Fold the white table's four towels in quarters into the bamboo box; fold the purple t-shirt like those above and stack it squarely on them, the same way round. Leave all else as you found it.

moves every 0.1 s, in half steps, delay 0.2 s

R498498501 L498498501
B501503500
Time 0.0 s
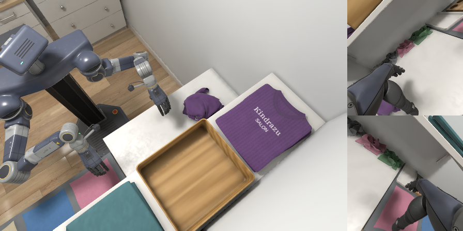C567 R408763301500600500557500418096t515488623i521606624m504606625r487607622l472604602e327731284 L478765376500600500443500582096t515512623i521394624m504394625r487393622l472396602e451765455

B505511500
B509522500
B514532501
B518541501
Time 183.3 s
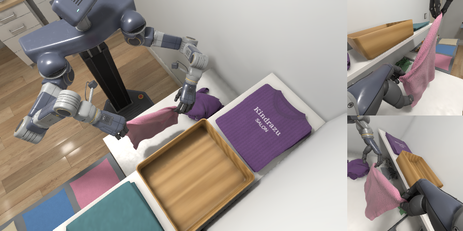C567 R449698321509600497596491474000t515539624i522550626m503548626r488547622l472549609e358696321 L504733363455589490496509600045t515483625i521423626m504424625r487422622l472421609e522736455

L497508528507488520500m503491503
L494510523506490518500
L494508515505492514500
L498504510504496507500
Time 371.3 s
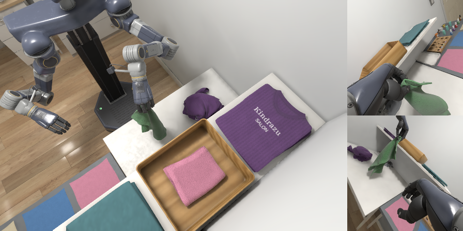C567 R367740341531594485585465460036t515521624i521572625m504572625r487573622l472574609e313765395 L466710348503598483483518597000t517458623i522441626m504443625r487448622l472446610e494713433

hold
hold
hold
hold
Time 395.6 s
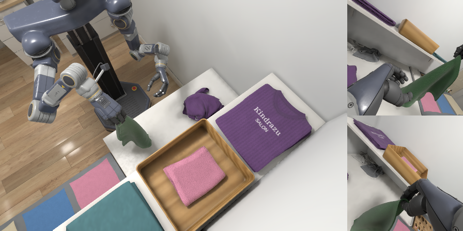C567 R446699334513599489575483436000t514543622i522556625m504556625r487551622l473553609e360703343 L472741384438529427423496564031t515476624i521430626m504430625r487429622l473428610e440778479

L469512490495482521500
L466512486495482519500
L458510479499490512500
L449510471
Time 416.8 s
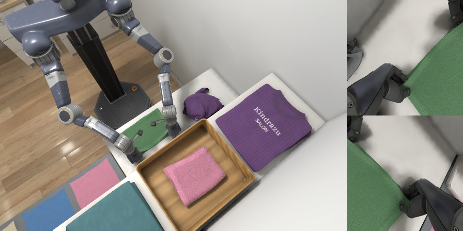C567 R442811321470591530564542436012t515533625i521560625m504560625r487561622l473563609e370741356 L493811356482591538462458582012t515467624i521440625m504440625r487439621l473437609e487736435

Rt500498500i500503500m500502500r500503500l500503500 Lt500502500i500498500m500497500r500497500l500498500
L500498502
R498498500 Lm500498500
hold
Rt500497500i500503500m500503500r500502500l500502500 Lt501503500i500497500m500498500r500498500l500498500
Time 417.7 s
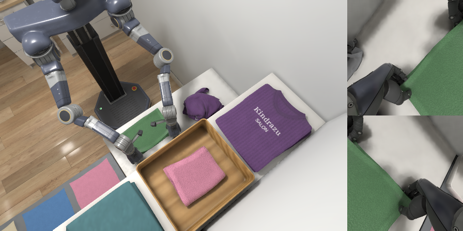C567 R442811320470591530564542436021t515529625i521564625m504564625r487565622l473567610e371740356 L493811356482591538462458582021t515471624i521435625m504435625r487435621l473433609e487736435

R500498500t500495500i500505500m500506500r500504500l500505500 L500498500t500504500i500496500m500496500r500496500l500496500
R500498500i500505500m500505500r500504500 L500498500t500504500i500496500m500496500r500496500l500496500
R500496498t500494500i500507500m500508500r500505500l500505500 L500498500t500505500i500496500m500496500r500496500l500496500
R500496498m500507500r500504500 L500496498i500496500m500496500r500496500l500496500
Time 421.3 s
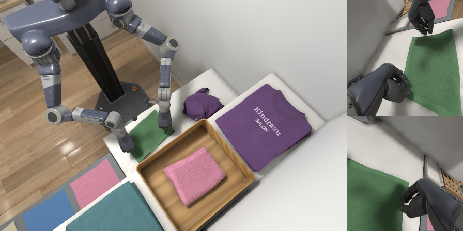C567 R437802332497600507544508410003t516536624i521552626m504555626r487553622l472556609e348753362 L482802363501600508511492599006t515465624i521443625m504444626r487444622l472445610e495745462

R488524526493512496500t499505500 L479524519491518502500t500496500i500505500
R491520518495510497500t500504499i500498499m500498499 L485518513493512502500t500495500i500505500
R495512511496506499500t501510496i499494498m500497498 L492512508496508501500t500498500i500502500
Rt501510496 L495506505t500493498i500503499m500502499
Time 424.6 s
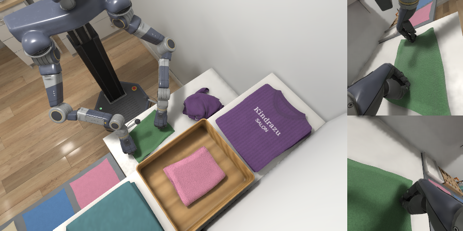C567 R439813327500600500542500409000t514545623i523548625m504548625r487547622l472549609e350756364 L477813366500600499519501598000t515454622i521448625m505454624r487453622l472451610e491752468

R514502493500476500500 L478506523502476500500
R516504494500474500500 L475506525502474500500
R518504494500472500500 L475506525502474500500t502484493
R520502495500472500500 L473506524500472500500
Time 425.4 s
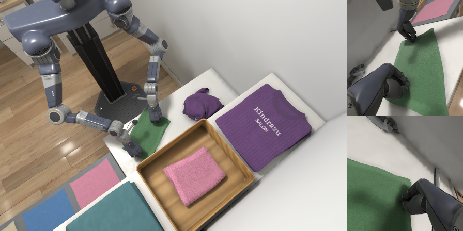C567 R447814324500600501573500431000t514545623i523548625m504547624r487547622l472549609e352751359 L467813374500600499482501598000t515454622i521447625m505454624r487453622l472451610e477765477

R522502501500472500500 L471506518502474500500
R524502504500472498500 L472506514502474499500
R523502506500472498500 L472506514502472499500
R523502506500472500500 L470506513502472500500
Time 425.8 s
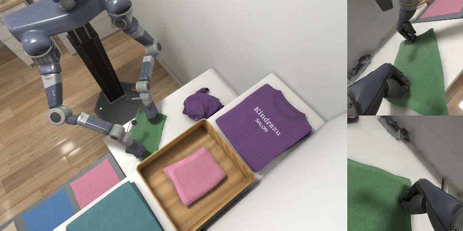C567 R452813324499600500584501445000t514545623i523548625m504548625r487547622l472549609e354748358 L462813377500600499465501594000t515454622i521447626m504454624r487453622l472451610e470770479

R523502506500472500500 L470506513502472500500
R525504508500474498500 L470506511502472500500
R524504510500474498500 L471506509502472500500
R524502512500472500500 L471506507502472500500
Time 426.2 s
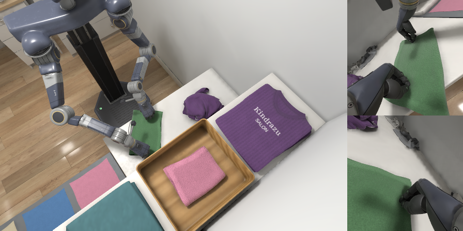C567 R457814325500600501594500466000t514545623i523548625m504547624r487547622l472549609e360745356 L456813379500600500444500583000t515454622i521447626m504454624r487453622l472451610e459774477

R523502514500472500500 L471506507500472500500
R523504516500472500500 L472506505500472500500
R523504516500472500500 L470506505502474500500
R522504518500472500500 L470506503501474502500
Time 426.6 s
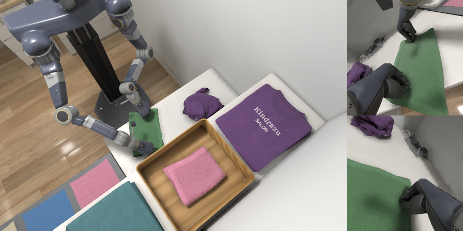C567 R462814328500600500599500486000t514545623i523548625m504547624r487547622l472549609e367744357 L450813380500600499428501569000t515454622i521447626m504454624r487453622l472451610e455775473

R522504520500472498500 L473506502501472502500
R522502520500472498500 L471504499502472500500
R521502522500472500500 L472504497502472500500
R519504523500474500500 L474506498500474500500
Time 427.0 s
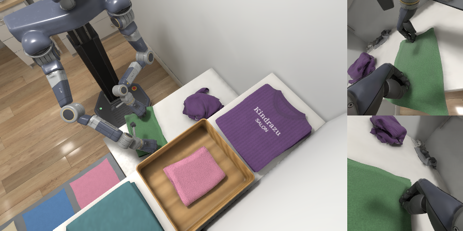C567 R467813331500600500600500507000t514545623i523548625m504547624r487547622l472549609e375743359 L444813379500600500415500553000t515454622i521447626m504454624r487453622l472451610e456774464

R517504523500476500500 L478504499500476500500
R512502519500480500500 L482504498501480502500
R509502515500486500500 L488504499501488502500
R504502509 L492504500500494500500
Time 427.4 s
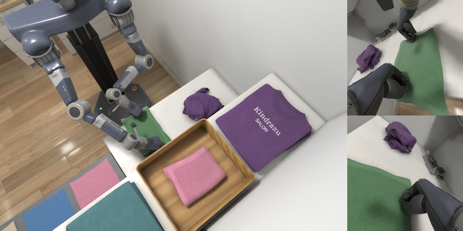C567 R471813334500600500597500523000t514545623i523548625m504547624r487547622l472549609e381741362 L440813378500600500408500539000t515453622i521447626m504454624r487453622l472451610e455772457

R501502506500496500500 L494504501500496500500
hold
hold
hold
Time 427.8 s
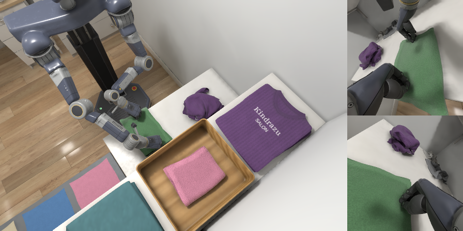C567 R472813335500600500596500528000t514545623i523548625m504547624r487547622l472549609e384740363 L439813378500600500406500534000t515453622i521447626m504454624r487453622l472451610e455772454

R499492504 L498494501
R499480504t503514494i497490496m501498498r500502500l500501500 L498482501t502489495i499510496m500502498r500499500l500498500
R498464501500502498500t502499499i498501499m500507500r500511501l499508500 L500466502500502500500t501504500i499499499m500491501r500492500l499491500
R497450503501506496500t501496501i498504500m500505500r500508500l500506500 L501452502497506497500t500507502i499498500r500492500l500494500
R491448504499514494500t501487501i498513500m500513501r501510499l499513500 L505448503493514494500t500517502i500488500m500488500r500486500l501485500
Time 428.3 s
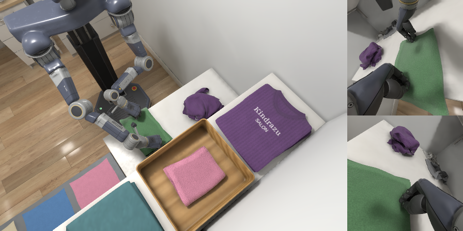C567 R472811336500600500596500528000t514545623i524549625m504549625r487548622l472549609e381740361 L439811378500600500406500535000t515453622i522447626m504454624r487452622l472450609e455771453

R484454504498522489500t502496501i500509501m500504501r500503499l500505500 L510454502492522492500t500509502i500496500m500494501r500494500l501494500
R478460505498526485500t501490501i500512500m500510501r500509500l500508500e426516484 L518462502490528491500t500512501i500490500m500488501r500490500l500492500e519502531
R471464507498526485500t500497500i500504499m500502500r500504500l501503500 L526464502490528489500t500503500i500498500m500495501r500496500l500497500
R467466510499524485500t500489500i499510499m500510500r500511500l501510500 L533466502490526489500t500511500i500490500m500489500r500489500l500489500
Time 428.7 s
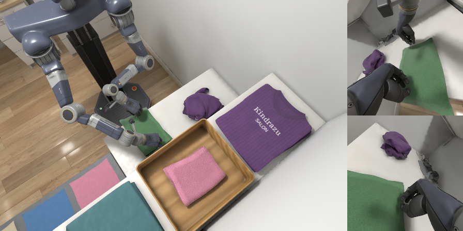C567 R470800336507600499599494515008t515536624i522558626m504559626r488558621l472560609e367743356 L441800378504600495412506546011t515466624i521439626m504442625r487440621l472438610e458772458

R464468512499524487500t500498500i500502500m500501500r500502500l500503500 L537470501490526491500t500502500i500498500m500498500r500498500l500496500
R460470511499524487500t500491500i500509500m500509500r500509500l500509500 L541472502490528491500t500509500i500491500m500491500r500491500l500490499
R458472512499524485500t500497500i500503500m500503500r500502500l500503500 L543474502488528489500t500502500i500498500m500498500r500498500l500498499
R455476514498524485500t500489500i500511500m500511500r500510500l500511500 L543476502488526489500t500509500i500492500m500492500r500492500l500492500e507502557
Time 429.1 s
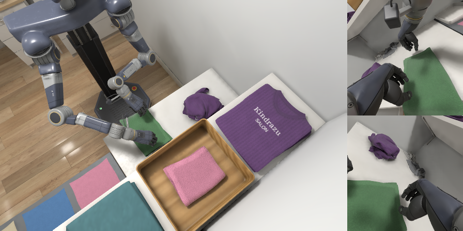C567 R463793337517598495598483496023t515528625i521566626m504565626r488566622l472568610e351747357 L449793378509599486424516563027t515474625i521432626m504432626r487432622l472430610e459773469

R456478512497526487500t500498500i500502500m500502500r500502500l500502500e444534534 L543478500490526491500t500502500i500498500m500498500r500498500l500498500
R456480512499526487500t500491500i500509500m500509500r500509500l500509500 L543480500490526491500t500508500i500493500m500493500r500493500l501493500
R458482512499524487500t500497500i500502500m500502500r500502500l500502499 L541482502488526491500t500502500i500498500m500498500r500498500l500498500
R462484513499524487500t500492500i500508500m500508500r500508500l500508499 L536484503488526489500t500507500i500493500m500493500r500493500l500494500
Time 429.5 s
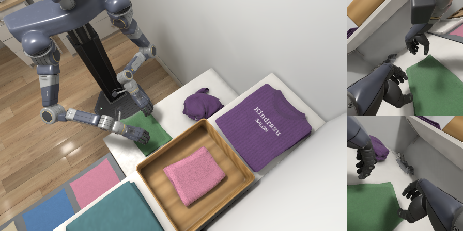C567 R454788339526596490594473480038t515520625i521574626m504574626r487574622l472576610e340754362 L457788377513596477438526574040t515480625i521425626m504426626r487425622l472423609e461773478

R464484512497524487500t500498500i500502500m500502500r500502500l500502500 L532486504490526489500t500502500i500498500m500498500r500498500l500498500
R469486511497524487500t500493500i500507500m500507500r500507500l500506500 L524488502490526491500t500507500i500494500m500493500r500494500l500494500
R472490512497524487500t500497500i500502500m500502500r500502500l500502500 L516488502488524491500t500503500i500498500m500498500r500498500l500497500
R476494513492516482500t500494500i500505500m500505500r500505500l500505500 L510490502482514491500t500505500i500495500m500495500r500495500l500495500
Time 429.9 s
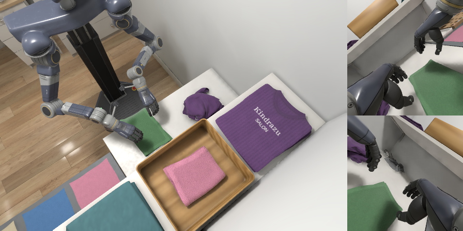C567 R445784341534592483584462461051t515514625i521580626m504580626r487580622l472583609e332767382 L466784377515593465460538583051t515486625i521420626m504420626r487419622l472418609e475765491

R478494513487508478500t500497500 L505492503475504492500
R479492511483506477500t500496500i500504500m500504500r500504500l500503500e484518583 L501492502471500491500t501504500i500496500m500496500r501496500
R481490512481506477500t500497500i500503500r500503500l501502500 L501492502472500489500t501504500i500497500m500497500r501497500l500498500
R479492509481506475500 L501494502471500491500r500498500e448516535
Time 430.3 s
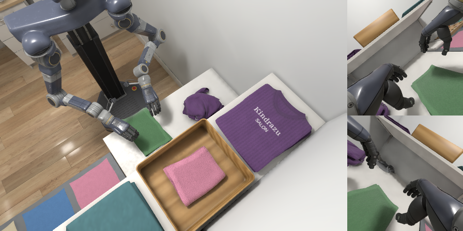C567 R441782343545585472572447456061t515509625i521585626m504585626r487585622l472588609e330774402 L468782377518585450470553579061t514491625i521415626m504415626r487414622l472412609e472764500

R482494508483504477500 L501494502473500491500t500501500e452514527
R490500508491502487500e475492508 L500496502483500494500
R497502505499500496500e478490482
Re482490473
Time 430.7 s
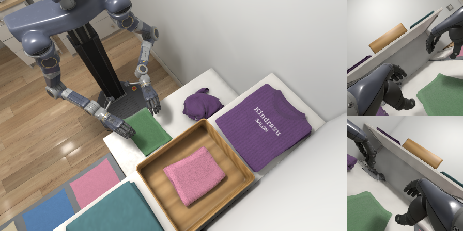C567 R438780344557572461561431461066t514507625i521587626m504587626r487588622l473589609e325774411 L469781377523573435474569568066t515494625i521413626m504413626r487412622l472411609e463767505

Re482490471
Re483488469
Re483488469
Re483486467
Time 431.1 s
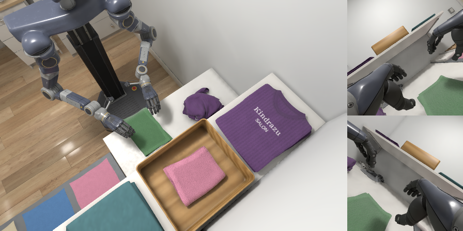C567 R438780345558571460559429462066t515506625i521587626m504587626r487588622l473589609e321772406 L469780376523571433475571566066t515494625i521412626m504413626r487412622l472411609e461767506

Re484484463
Re483480459
Re484476455
Re484472449
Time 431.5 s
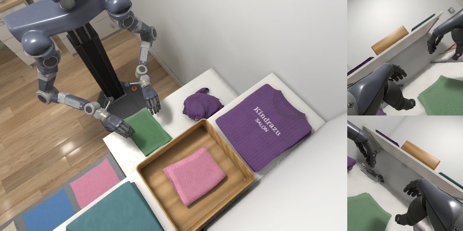C567 R438780345558571460560429462066t515506625i521587626m504587626r487588622l473589609e318769398 L469780377524571433475571566066t515494625i521412626m504413626r487412622l472411609e461767506

Re486466441 L498500501
R499500504e490458434
Rt500498500i500501500m500502500r500502500l499502499e492454432 Lt500501500i500499500m500499500r500499500l500497499
R493498504496502493500e493488486 L501498502490500498500e488502505
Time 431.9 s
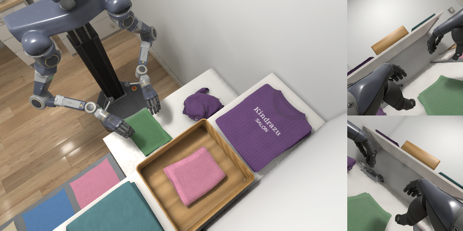C567 R438780345558571460559429462066t515506625i521587626m504587626r487588622l473589609e314760383 L469780376524571433475571566066t515494625i521412626m504413626r487412622l472411609e461767506

R488496505488504483500r500501500e491524547 L503496503481500493500r500499500l500498499e473506510
R485494509485504478500t500498500i500502500m501502500r500501500l499504499e493532562 L501496504477500492500t500502500i500498500m500498500r500498500l500498499e477504509
R485496513485504478500e494518542 L499498504475500492500e506496501
R487498511483506477500i500502500m500502500r500502500l500505498e498504510 L500498502471500491500t500502500i500498500m500498500r500498500e539488493
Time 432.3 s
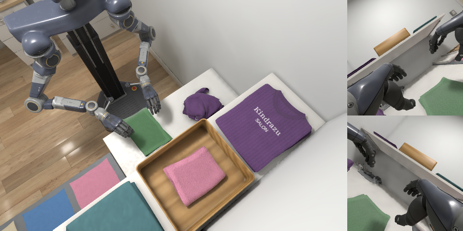C567 R436780345562565456554424464069t514505625i521588626m503589626r487589622l473587610e312760384 L469780376525565429477576561068t515495625i521412626m504412626r487411622l472409609e458768507

R489498510483504477500l500503499e502496490 L500496500469500490500t500502500e556484483
R491498510483504475500t501498500i500502500m500502500r500503500l500503499 L500496500469500490500t500502500i500498500m500498500r500498500l499495498
R489498510481504475500r500502500 L500496502471500491500
R489498512481504475500t500497500i500503500m500502500r500502500l500503499 L499496504471500491500t500502500i500498500m500497500r500497500l499494498
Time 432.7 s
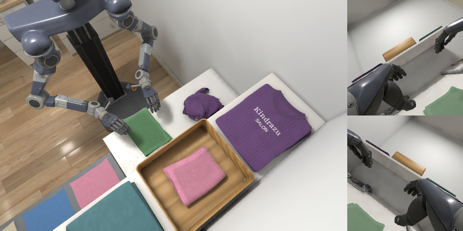C567 R434778347570548447539412472072t514504625i521590626m504591626r487591622l473591609e312761388 L470779376530548417483588544072t515497625i521410626m504410626r487409622l473411609e465766506

R491498510481504475500 L500498502471500491500
R494500509483506477500t500498500m500502500r500502500 L500502502473500491500t500502500i500498500
R494502507486506480500 L500502502475500492500
R495502505488504483500l500501500e524518512 L500502502479500493500t500501500m501499500r500499500
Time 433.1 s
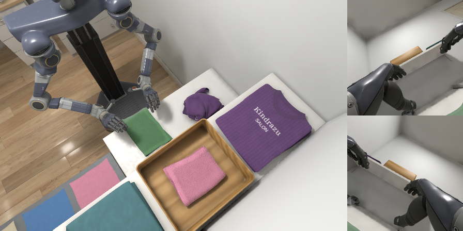C567 R432777349576522439517403486078t515500625i522593626m504593626r487593622l473595607e317764386 L470778376533523408491597521077t515499625i521407626m503407626r487406622l472406607e469766499

R497500503492502490500 L498502501487498495500t500501500l500499500
R497500503495500495500 L498500501494498499500
L498498501498500500500
hold
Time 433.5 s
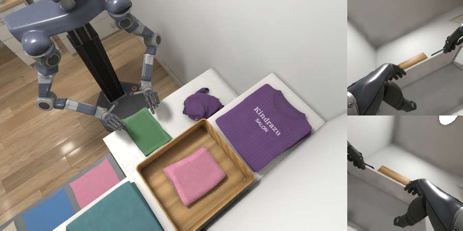C567 R431777349576510436506400493079t515500625i522593626m504594626r487595622l473594607e321766388 L470778376534510406495600508079t515501625i521406626m504406626r487405622l472405607e468768495

hold
hold
hold
B497500500
B487500500
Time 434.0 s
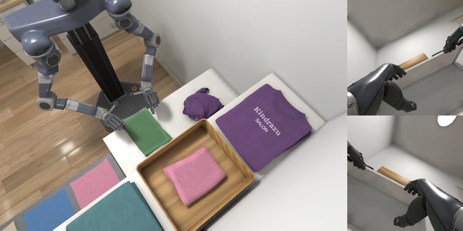C567 R431777349576509436506400493079t515500625i522593626m504594626r487595622l473594607e321766388 L470778376534509406495600508080t515501625i521406626m504406626r487405622l472406607e468768495

B472500501
B458500501
B449500501
B444500501
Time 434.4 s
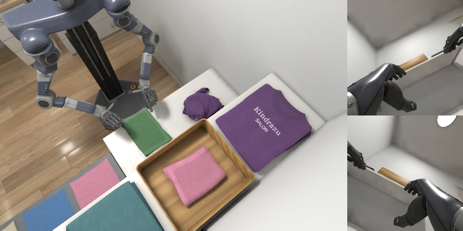C567 R425778358576509436506400493079t515500625i522593626m504594626r487595622l473594607e314766396 L464778385534509406495600508080t515501625i521406626m504406626r487405622l472406607e462768504

B445500501
B450500501
B460500501
B473500501
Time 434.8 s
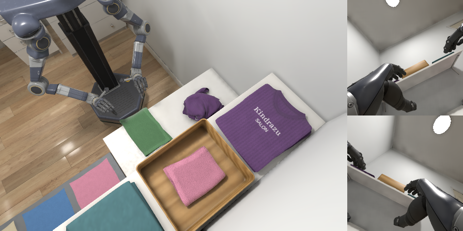C567 R411777379577509436506400494079t515500625i522593626m504594626r487595622l473594607e301766416 L450777406534509406495600508080t515501625i521406626m504406626r487405622l472406607e447768524

B488500500
hold
hold
hold
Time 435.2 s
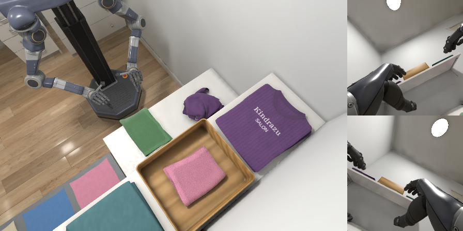C567 R407777386577508436506400494079t515500625i522593626m504594626r487595622l473594607e297766422 L445777413534509407495600508080t515501625i521406626m504406626r487405622l472406607e443768530

hold
hold
hold
hold
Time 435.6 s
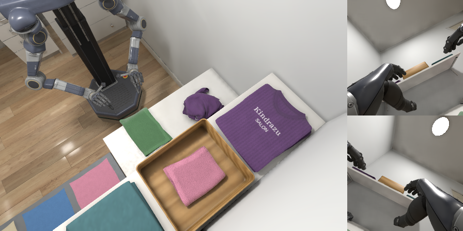C567 R408777384577509436506400493079t515500625i522593626m504594626r487595622l473594607e297766422 L446778411534509406495600508080t515501625i521406626m504406626r487405622l472406607e443768530

hold
hold
hold
R498502501 L499502504
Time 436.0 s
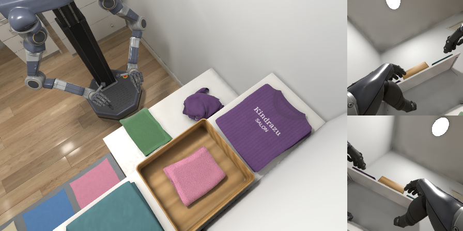C567 R407777384577509436506400493079t515500625i522593626m504594626r487595622l473594607e297766422 L446778411534509407495600508080t515501625i521406626m504406626r487405622l472406607e443768530

R498514501e500514500 L500514502e500514500
R500526502e500530500 L498526500e500530500
R500536502e500540500 L498536500e500540500
R500544500e502542500 L500544502e499542498
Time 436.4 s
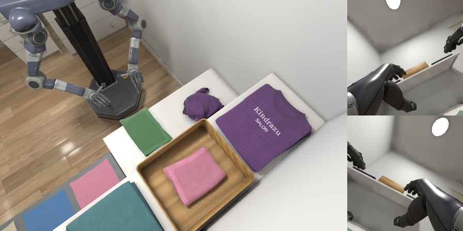C567 R407780384577509436506400493079t515500625i522593626m504594626r487595622l473594607e297767422 L446780411534509407495600508080t515501625i521406626m504406626r487405622l472406607e443769530

R500550502e506544499 L500550502e499542496
R500544502e502542499 L500544502e499542498
R498542501e500542500 L500542502e500542498
R498540501e500542500 L498542501e500542498
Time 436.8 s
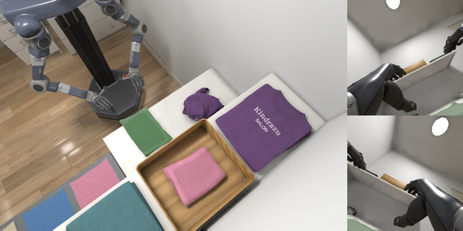C567 R408791384577509436506400493079t515500625i522593626m504594626r487595622l473594607e298779422 L446792411534509407495600508080t515501625i521406626m504406626r487405622l472406607e443781529

R498540501e500542500 L498540501e500542500
R500540500e500542500 L500540502e500542500
R500540500e500542500 L500540502e500542500
R500538502e500540500 L500538502e500542500
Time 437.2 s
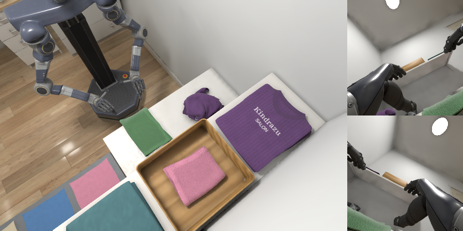C567 R407800384577509436506400493079t515500625i522593626m504594626r487595622l473594607e298786422 L446800411534509407495600508080t515501625i521406626m504406626r487405622l472406607e443788529

R498540501e500540500 L500540502e500540500
R498538501e500540500 L500538502e500540500
R500536502e500540500 L498536500e500540500
R500538502e500540500 L498538500e500540498
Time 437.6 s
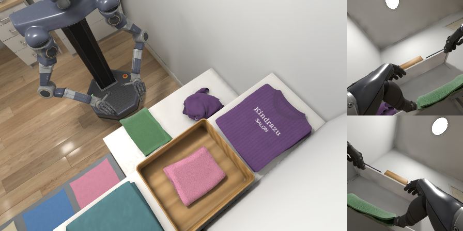C567 R407810384577509436506400493079t515500625i522593626m504594626r487595622l473594607e298797422 L446810412534509407495600508080t515501625i521406626m504406626r487405622l472406607e443799529

R500538502e500540500 L500538502e500540500
R500534502e498538500 L500534502e501540502
R500524502e494534499 L500524502e501536504
R498510500e496520499 L500510502e501520502
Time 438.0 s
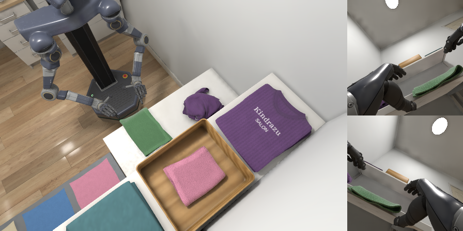C567 R407818385577509436506400493079t515500625i522593626m504594626r487595622l473594607e298806422 L446819411534509407495600508080t515501625i521406626m504406626r487405622l472406607e443808529

hold
R500500502
hold
hold
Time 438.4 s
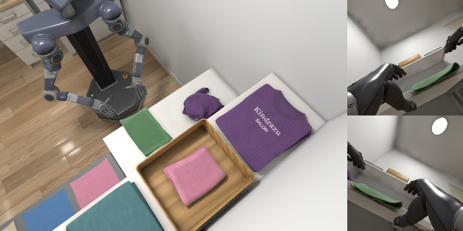C567 R407820384577509436506400493079t515500625i522593626m504594626r487595622l473594607e297809422 L446820411534509407495600508080t515501625i521406626m504406626r487405622l472406607e444811530

Rt500499500 L498500500i500499500
R502498499t500502500i499499500 L499500496t500498501
R505498495t500508500i499497500m500498499r500499500l499500500 L500500492t500491501i499503500m500502500r500502500l501500500
R513500489t500502500i500499500m500500499 L502500482t500499500i500499500m499500500l501500500
R519500482t500508500i500495500m500497499r500497500l500499500 L505498472t500495500i500502500m500501500r500503500l500501501
